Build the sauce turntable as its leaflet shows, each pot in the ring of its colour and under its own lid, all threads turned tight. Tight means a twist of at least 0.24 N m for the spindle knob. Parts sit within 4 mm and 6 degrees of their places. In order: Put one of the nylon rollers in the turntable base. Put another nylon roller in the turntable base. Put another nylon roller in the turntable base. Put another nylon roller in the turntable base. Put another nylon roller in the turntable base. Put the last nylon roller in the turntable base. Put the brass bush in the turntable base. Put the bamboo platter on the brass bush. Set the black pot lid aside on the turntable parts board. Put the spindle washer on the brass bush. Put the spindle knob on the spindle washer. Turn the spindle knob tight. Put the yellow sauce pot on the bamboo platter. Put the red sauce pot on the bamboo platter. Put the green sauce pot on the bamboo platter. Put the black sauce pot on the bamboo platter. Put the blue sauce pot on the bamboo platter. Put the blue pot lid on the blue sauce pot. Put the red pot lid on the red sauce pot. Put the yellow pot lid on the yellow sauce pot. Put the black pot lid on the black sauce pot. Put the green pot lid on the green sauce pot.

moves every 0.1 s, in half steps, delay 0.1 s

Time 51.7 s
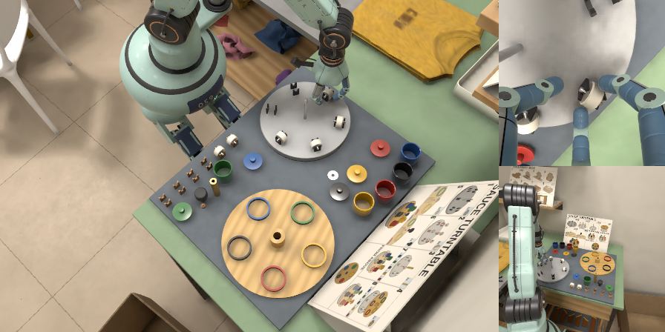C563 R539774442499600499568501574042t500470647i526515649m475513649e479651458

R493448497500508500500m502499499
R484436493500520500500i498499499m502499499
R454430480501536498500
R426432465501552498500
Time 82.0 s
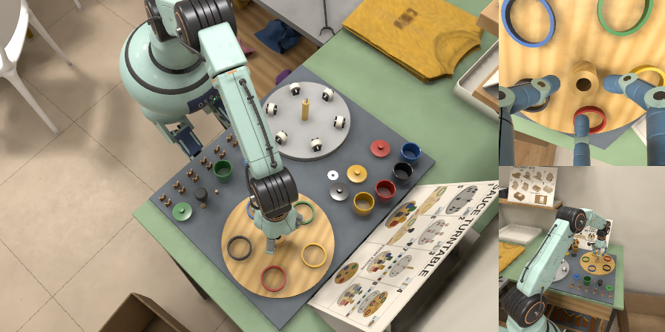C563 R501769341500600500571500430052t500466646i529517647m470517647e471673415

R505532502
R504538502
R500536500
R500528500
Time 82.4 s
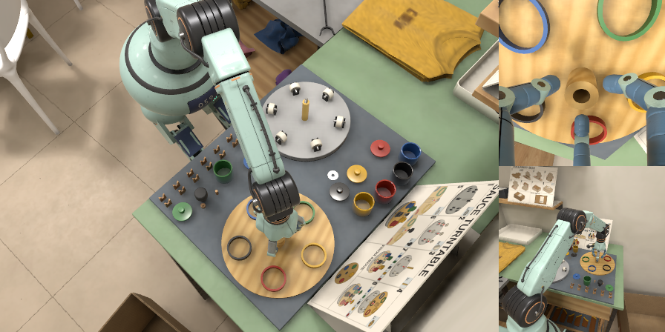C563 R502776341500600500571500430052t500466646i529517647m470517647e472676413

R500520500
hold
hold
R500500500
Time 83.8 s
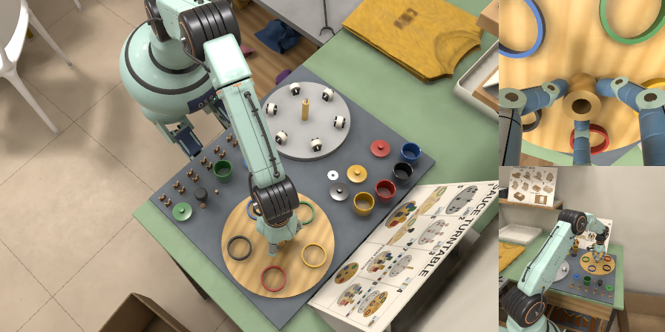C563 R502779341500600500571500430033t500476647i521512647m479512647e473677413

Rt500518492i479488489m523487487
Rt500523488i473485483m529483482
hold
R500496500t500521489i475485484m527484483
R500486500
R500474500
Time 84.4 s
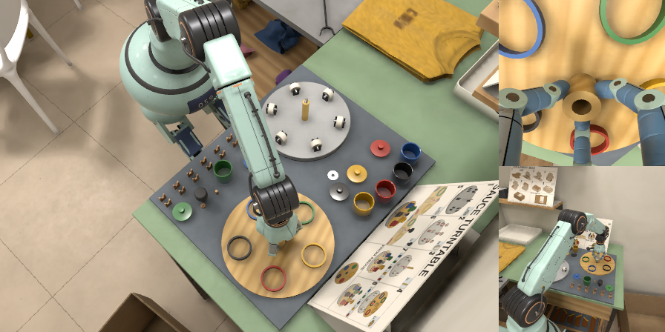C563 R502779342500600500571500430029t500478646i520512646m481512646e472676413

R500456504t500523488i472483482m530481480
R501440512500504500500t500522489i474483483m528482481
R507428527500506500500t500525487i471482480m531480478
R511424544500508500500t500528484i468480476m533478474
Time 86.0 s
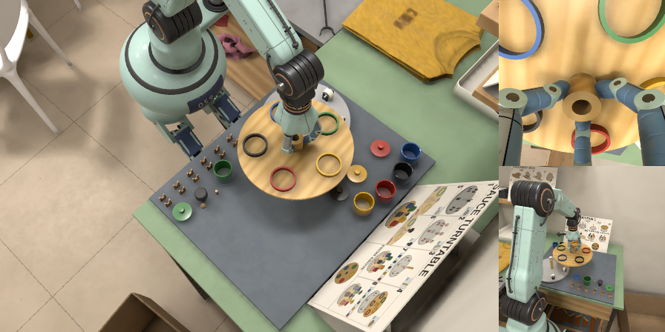C563 R515746395500600499552500415029t500478646i519512646m481512646e462645455

R523492591502508501500
R522494589502510501500
R523498587503510499500
R521500581503510499500
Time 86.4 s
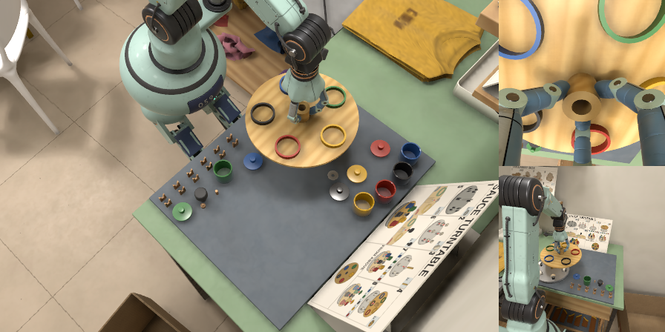C563 R520745415500600499546499411029t500478646i519512646m481512646e458643462

R515506564
R511514540
R506512520
R502506510m533476473
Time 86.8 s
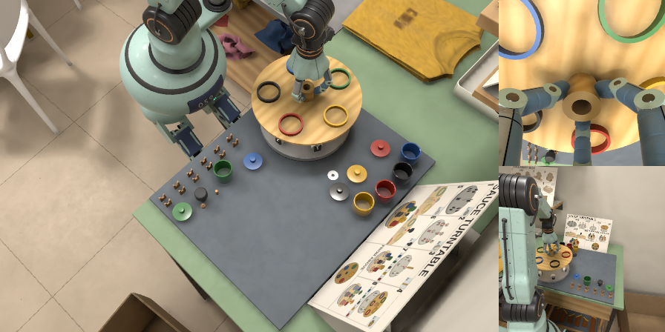C563 R523748427500600500543500409029t500478646i519512646m481512646e458642463

R501500503500500500500
hold
R500498500
R499498502
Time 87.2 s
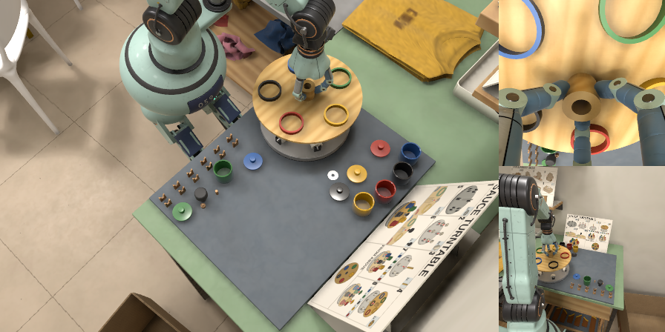C563 R524748428500600500543500409029t500478646i519512646m481512646e458642463

hold
hold
hold
R501506503497500503500
R502516505491502505500
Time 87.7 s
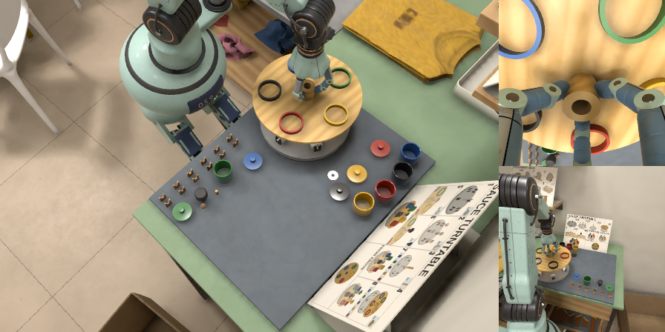C563 R524748428500600500542500409029t500478646i519512646m481512646e458642463

R504520506489502506500
R503520503489500506500
R501518503
R501512503497500501500
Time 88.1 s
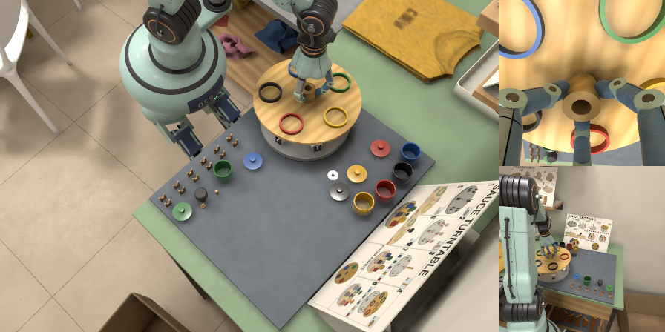C563 R524753429495600492542495409029t500478646i519512646m481512646e461643462

R500506500
R497502497
R497502497
R497502497
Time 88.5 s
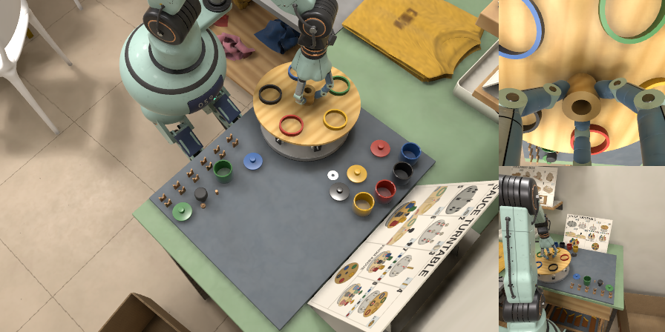C563 R524755429495600491542494409029t500478646i519512646m481512646e462643462

R497502497
R499502497503500497500
R497504497511500494500
R497506497515500491500
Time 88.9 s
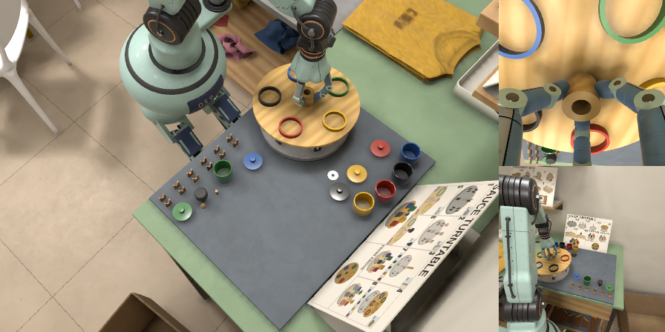C563 R524756428496600494542496409029t500478646i519512646m481512646e462643461

R499504497510500493500
hold
hold
R500508500
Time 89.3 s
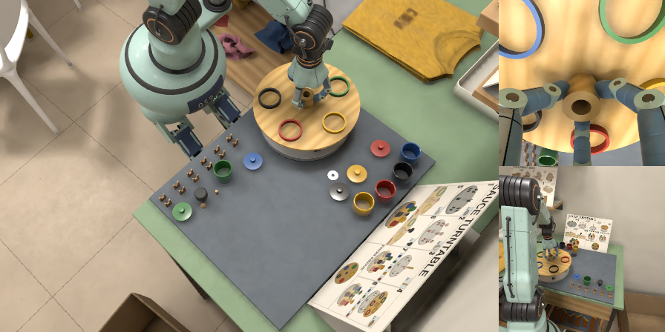C563 R523757428500600500542500409029t500478646i519512646m481512646e462644461

R500522500
R500530500
R500530500
R500526500
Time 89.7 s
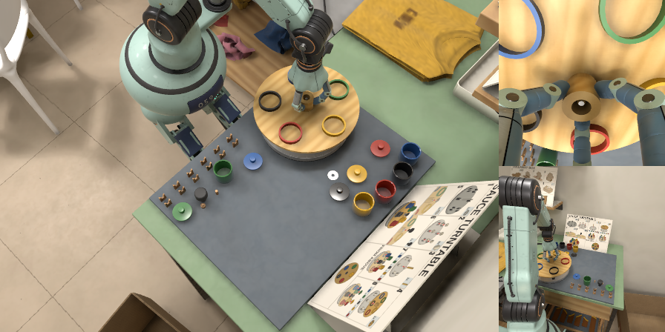C563 R524762428500600500542500409029t500478646i519512646m481512646e465645459

R500522500
R500512500
R500506500i468478475m533475473
hold
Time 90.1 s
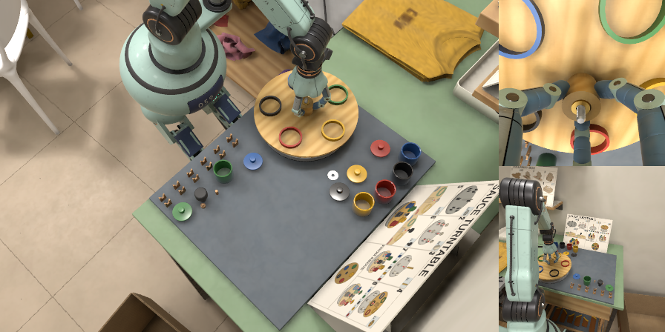C563 R524767428500600500542500409029t500478646i519512646m481512646e467646458

hold
hold
R497504501t500516493i482488490m518486489
Rt500501500i499500500m501500500
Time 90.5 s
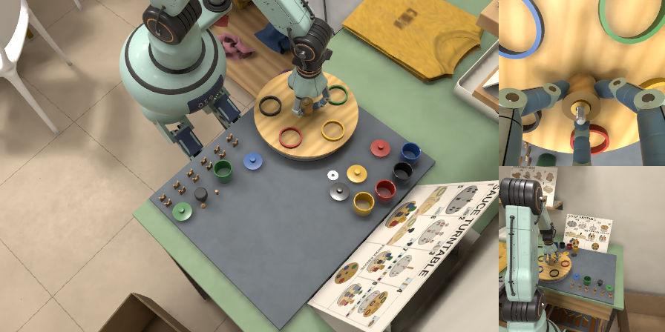C563 R524767428500600499542499409029t500477646i520512646m481511646e467646458

R500502500t500498500i502501500m498501500
Rt500496500i503502500m497502500
Rt500490500i508504500m491505500
Rt500489500i509505500m490505500
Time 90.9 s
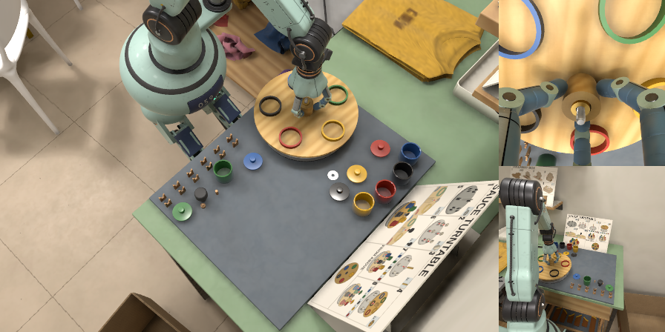C563 R524767428500600500542500409039t500472646i523514646m477514647e467646458

Rt500494500i506503500m493503500
hold
R500496500
R500490500
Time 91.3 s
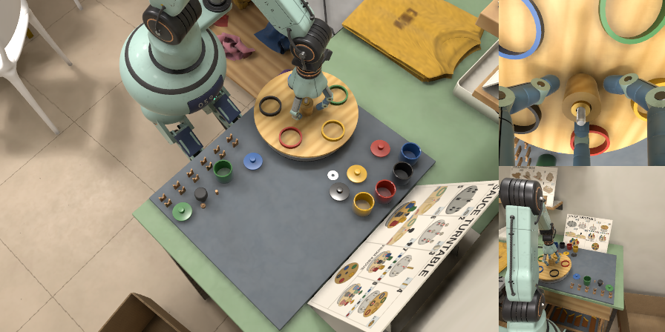C563 R523767428500600500542500409052t500466646i529517646m470517647e467646458

R500482500m501500500
R500472500
R500462500
R500456500
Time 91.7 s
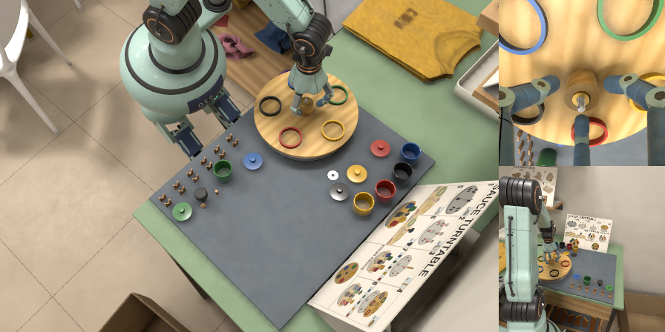C563 R523761428500600499542499409052t500466646i529517646m471517647e463644460

R504454486
R513456460502498501500
R525468428502496501500
R537488398500494500500
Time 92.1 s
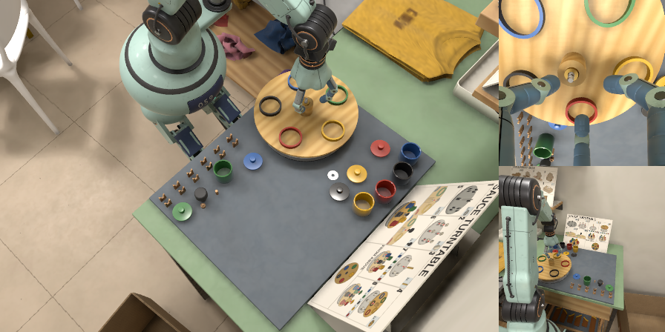C563 R526751419500600500543500410052t500466646i529517646m471517647e464645459

R541504383500492500500
R544512377500492500500
R543522379498492499500
R541534383498492499500
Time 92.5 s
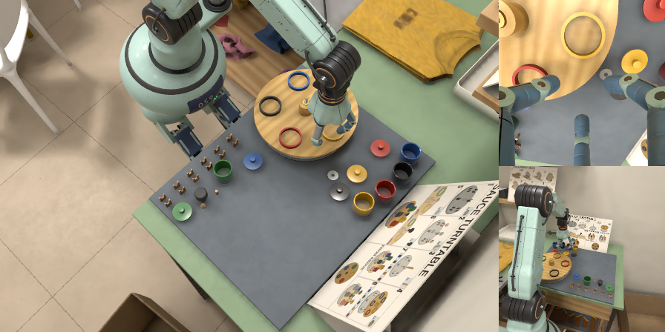C563 R536754393500600501549501413052t500466646i529517646m471517647e477655444

R535550397498492499500
R529568415496492498500
R522572440496494498500
R511562470
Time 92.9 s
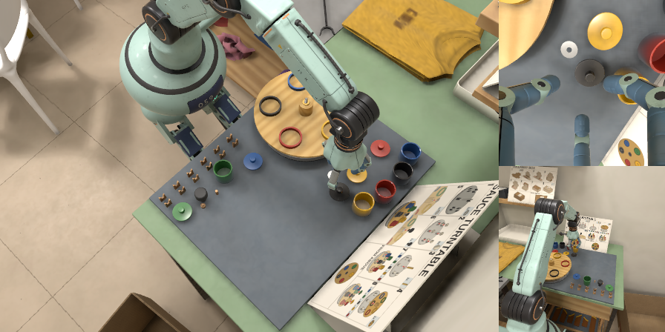C563 R542766374500600501553501415052t500466646i529517646m471517647e487669430

R505544489498498499500
R501522498
hold
hold
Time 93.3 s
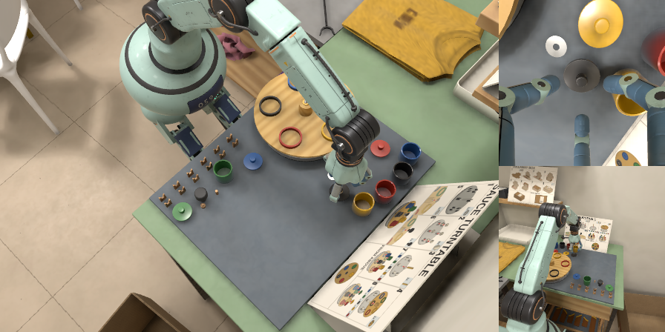C563 R542772373500600500554500416052t500466646i529517646m471517647e488672428

hold
R502508501500496500500t500511500i491494500m510494500
R501514503500494500500
R499520502500496500500t500511500i491494500
R500522500t500503499i496498499m504497498
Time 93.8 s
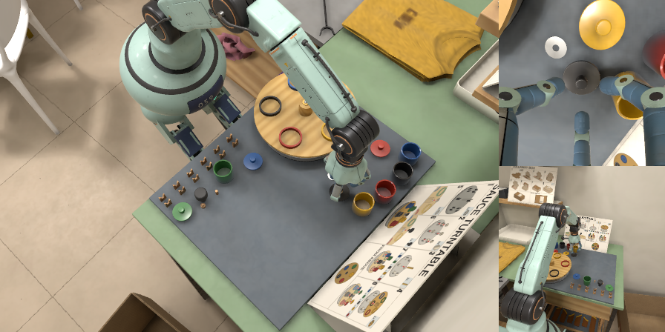C563 R543774373500600500556500417034t500475646i522513646m479513647e489673428

R500522500t500502500i497499500m502499500
R500522500t500503499i497498499m504497498
R500518500t500501501i499499501m500500501
R500514500t500502499i497498499m504498499
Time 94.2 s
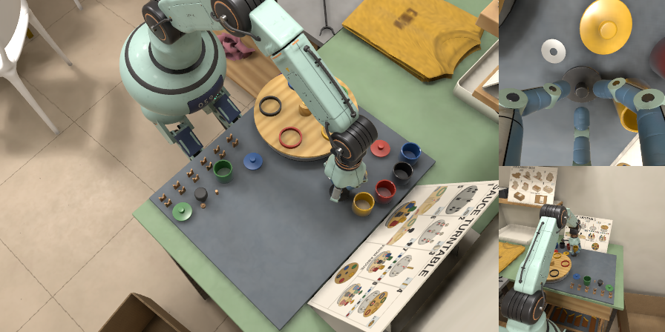C563 R543779373500600500557500418025t500479646i518510646m482510646e490675427

R500510500t500499501i501501501m499501501
R500506500
Ri501501501
hold
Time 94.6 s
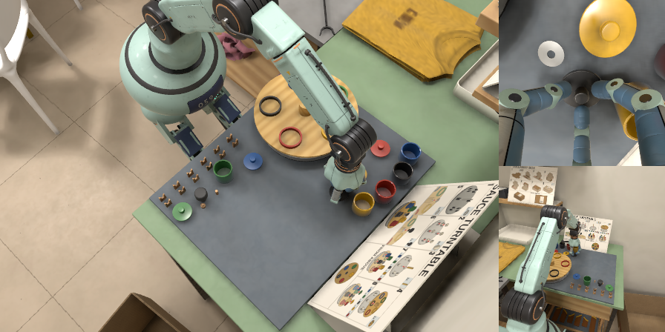C563 R543781373500600500557500417026t500479647i518511646m482510646e490675426

hold
Rt500506500i496497500m504498500
hold
Rt500506500i495497500m504498500
Rt500506500i495497500m504497500
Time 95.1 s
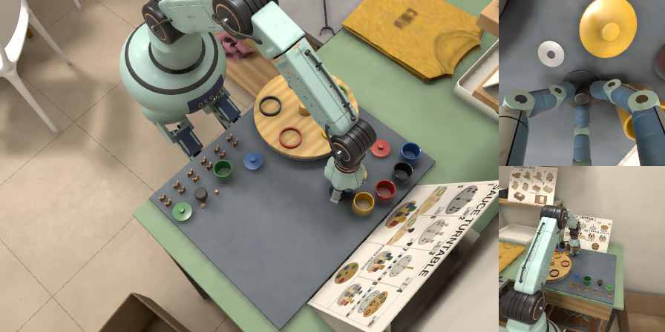C563 R543781373500600500556500417017t500484647i515508647m485509646e490675426

Rt500506500i495498500m504497500
Rt500501500i495497500m504497500
Rt500503499i497499499m502499499
Rt500506497i493496496m506497497
Rt500511495i489493493m510494494
Rt500512494i487492492m513493493
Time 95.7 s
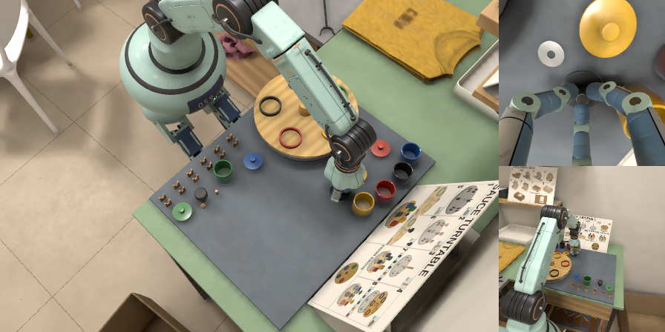C563 R543781373500600500557500417011t500487647i512507647m488507647e490675426

R500494500
R500482500t500510495m512493493
R492472492
R479466478
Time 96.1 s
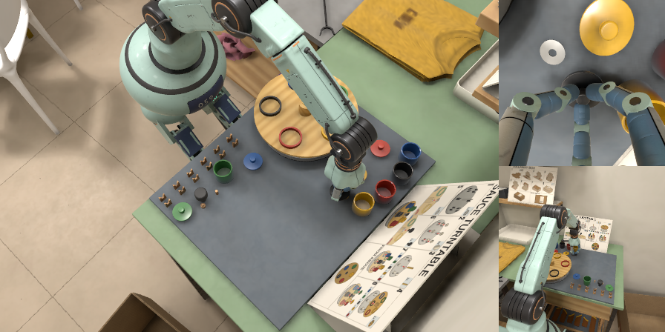C563 R542778372500600500557500418010t500488647i512507647m488507646e489674427

R462472457
R444486438
R443500437
R456514452
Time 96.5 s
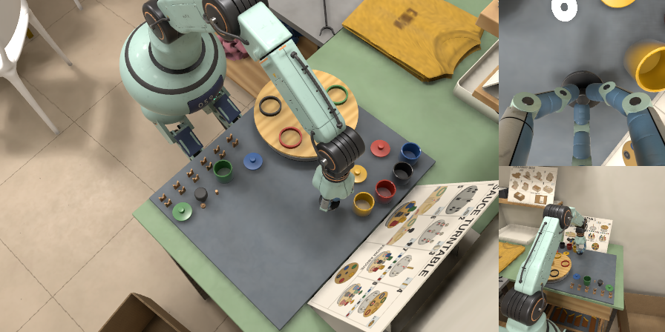C563 R531774361500600500557500418010t500488647i512507647m488507646e484674423

R476518474
R490512489
hold
hold
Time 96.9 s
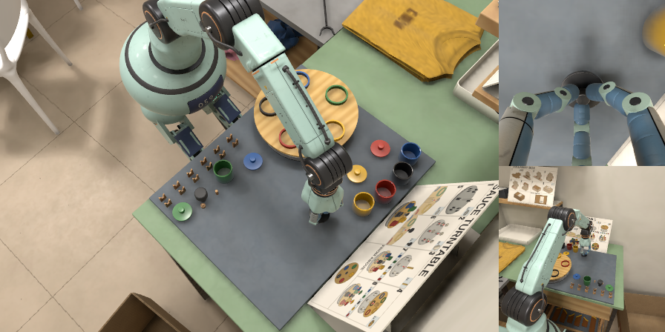C563 R528777357500600500557500417010t500488647i512507647m488507646e483676420

hold
R500504500
R500510500
R500514500
R500516500
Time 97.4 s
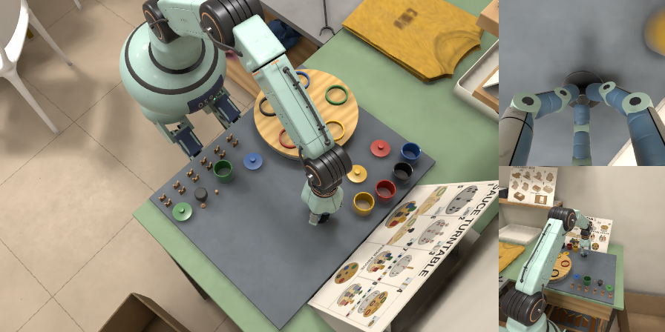C563 R528779357500600500557500417010t500488647i512507647m488507646e484676420

R500516500
R500512500
hold
hold
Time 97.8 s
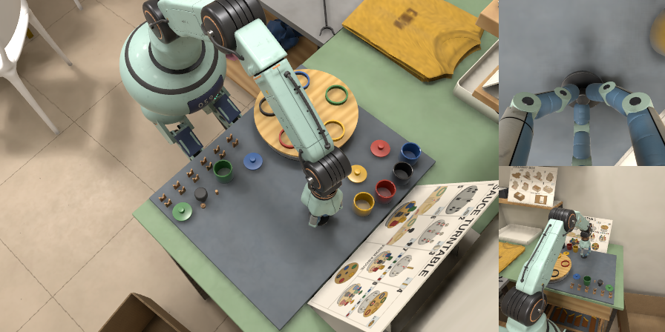C563 R528781357500600500557500417010t500488647i512507647m488507646e484677419

hold
R500500500t500505498i494496497m506497497
Rt500501500i499500500m501500500
Rt500498500i502501500m498501500
Rt500496500i504502500m497502500
Rt500491499i507504499m493504499
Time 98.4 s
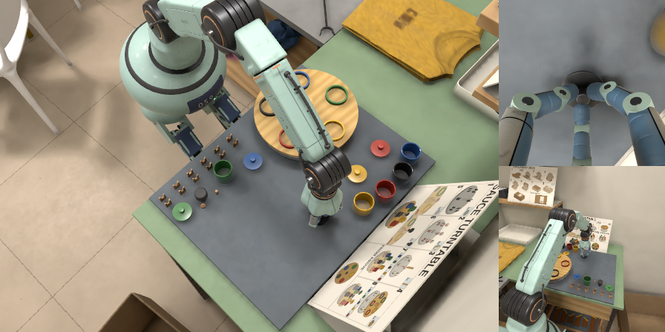C563 R528781357500600500557500417014t500486647i513508647m486508647e484677419

hold
Ri504502500m497502500
Rt500499500i501500500
R500494500
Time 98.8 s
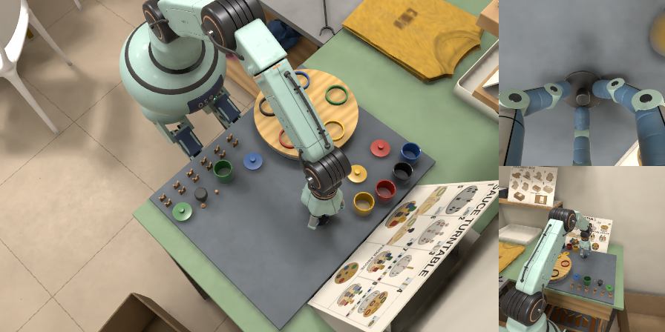C563 R528781357500600500557500417028t500478646i519511647m481511646e484677419

R500484500
R500470500
R500458500
R500452500
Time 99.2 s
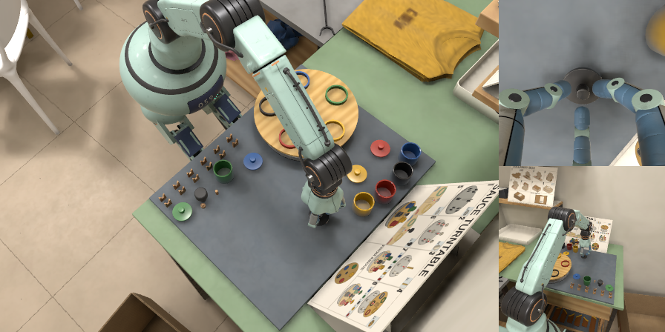C563 R528776357500600500557500418027t500479647i519511647m481511646e483675421

R500450500
R500462500
R501482498
R500496500
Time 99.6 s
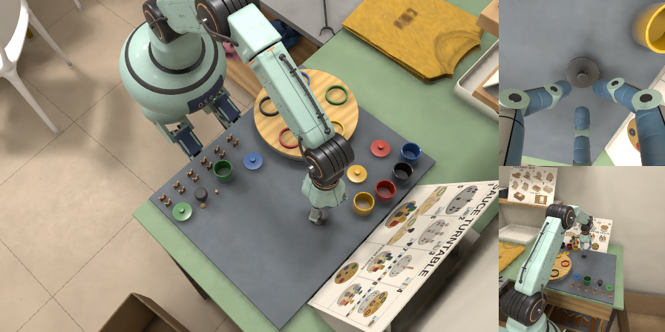C563 R528767357500600500557500418027t500479647i519511647m482511646e482672423

hold
hold
Rt500497501i502502501m497501501
Rt500482505i515509505m485508505
Rt500461505i534520505m466519505
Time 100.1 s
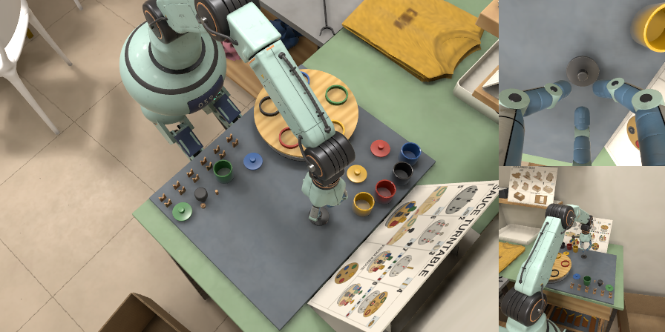C563 R528767357500600500557500417030t500477647i520511647m480512647e482672423

Rt500450500i545526500m456526500
Rt500458495i538522495m461523495
Ri523513494
Rt500489497
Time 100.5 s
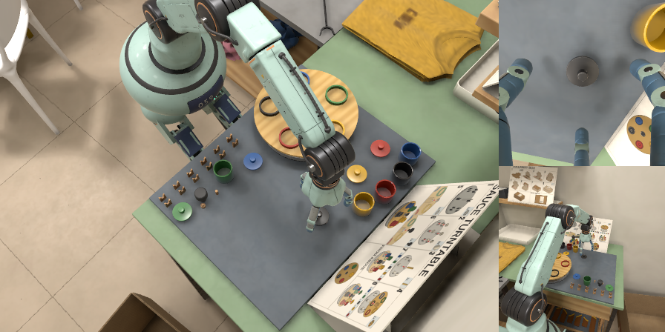C563 R528767357500600500557500417134t500424648i565537649m435538649e482672423

Rt500496499
hold
hold
R507490518500484500500t500513500i490494500m510494500
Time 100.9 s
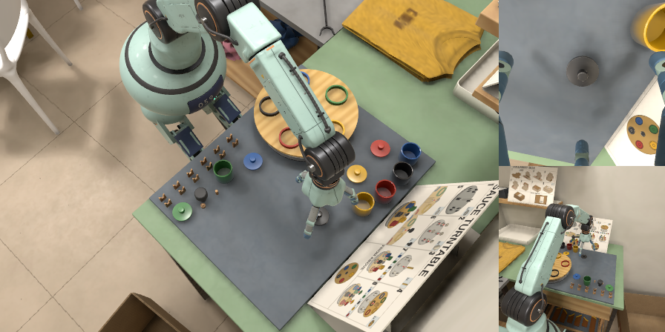C563 R528767357500600500557500417142t500417647i570541647m429541646e482672423

R517480540500464500500
R530482570500444500500t500511500i491495500m510494500
R537496593500426500500t500507499i491495499m509495499
R537508598500422500500t500506500i491495500m510494500
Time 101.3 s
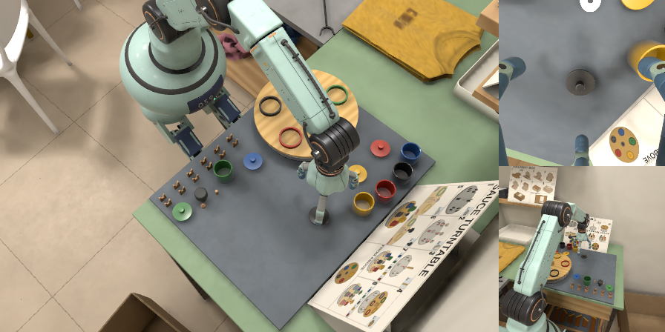C563 R533764369500600500580500440122t500431647i560534647m440535647e482666431

R533516587500428500500t500505500i491495500m510494500
R525526562502448501500t500506500i490494500m511494500
R513532534502468501500t500507500i490494500m510494500
R505522513502484501500t500508500i490494500m510494500
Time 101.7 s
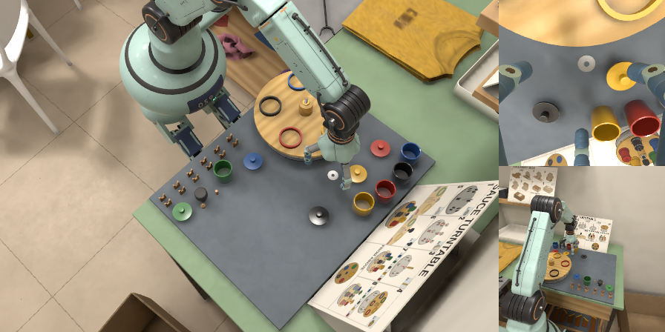C563 R539769385500600500598500483099t500438647i548528647m453527647e484663436

R503508503t500508500i490494498m510494497
R500502500t500508500i490494494m510494493
Rt500508500i490494490m510494489
R500500500t500508500i489494488m511494489
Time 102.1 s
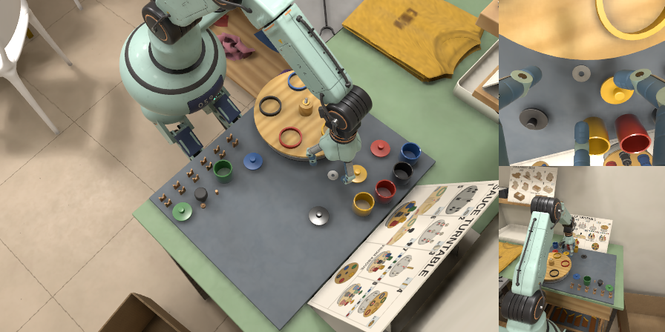C563 R540771386500600500599500487072t500448647i535520643m466520642e485664436

Rt500512494i490495491m510494492
Rt500512490i492495495m505497496
Rt500512488i498499498m503498499
Rt500512491i497498500m502499500
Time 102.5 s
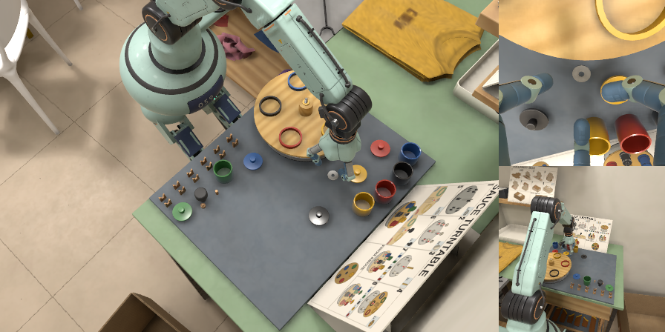C563 R540771386500600500599500487046t500463640i524514633m476514633e485664436

Rt500509495i498499500m502499500
Rt500505500i499499500
Rt500496503i496498498m504498498
Rt500496500i499500500m501500500
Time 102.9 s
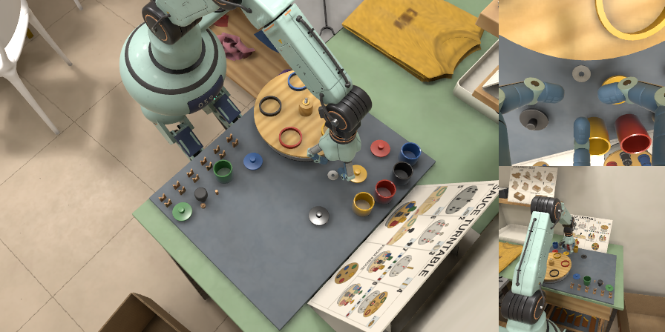C563 R540771386500600500599500487037t500473634i522513633m477513633e485664436

Rt500503498
R500504500i501501501
R498516499500504500500
R499530497499508497500i501500500
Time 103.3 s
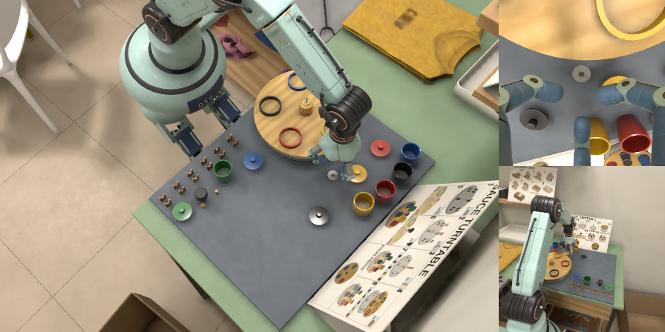C563 R540771386500600500599500487035t500474633i521513633m479513632e485665435

R499542497
R500546500
R500548500
R500542500
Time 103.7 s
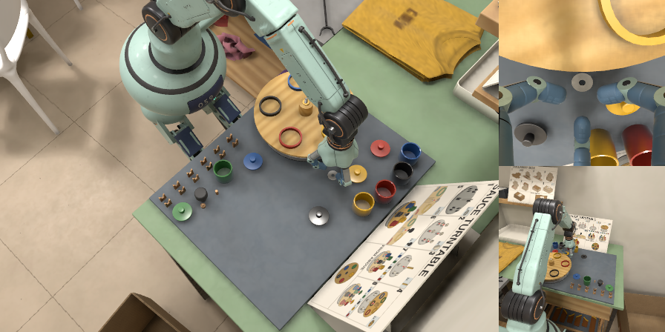C563 R540781386501600500599499484035t500475633i522513633m478513632e488668433

R499536502
R499526502
R500518500
R500510500
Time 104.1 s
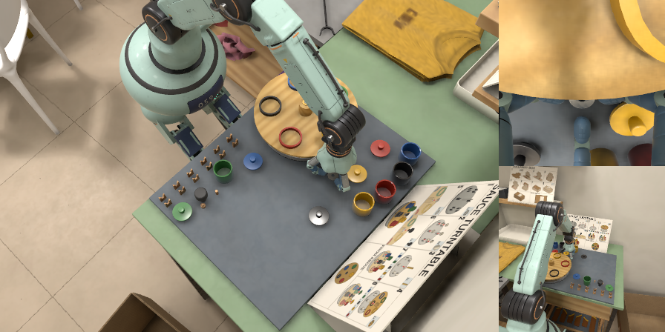C563 R540788386501600500599499484035t500475633i522513633m478513632e490671431

R500504500
hold
hold
Rt500505500i496498500m504497500
hold
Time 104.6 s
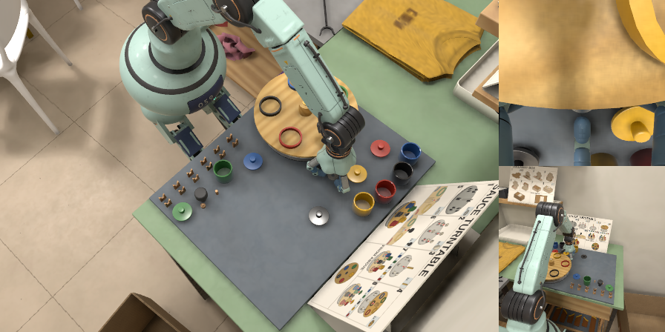C563 R540789386501600500599499484034t500475632i522513632m479513632e490671431

Ri496498500
Rt500503500i496498500m504498500
Rt500503500i496498500m504498500
Ri496498500m504498500
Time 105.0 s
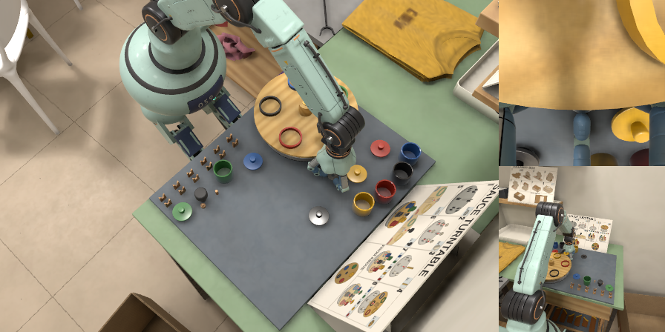C563 R540789386501600500599499484023t500480632i517510632m484510632e490671431

Rt500503500i496497500m504498500
Rt500499500i499500500m501500500
Rt500501499i497498498m503498498
Rt500502498i495497497m505497497
R500502500
R500496500i496498497
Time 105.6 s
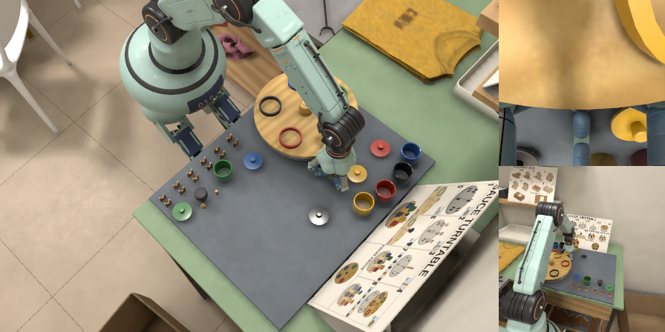C563 R540789386501600500599499484021t500480632i516509633m484509633e490671431

R500490500
R500482500
R500472500m505498497
R498460504
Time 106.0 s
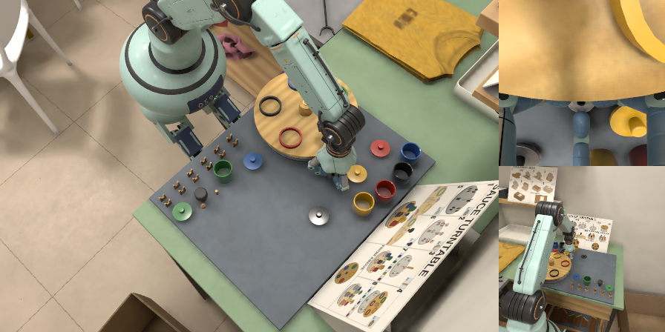C563 R540786386501600500599499484021t500480632i516509632m484508633e489669432

R496444509501502503500
R490424526501504503500
R483414547500504500500
R473422571500506500500
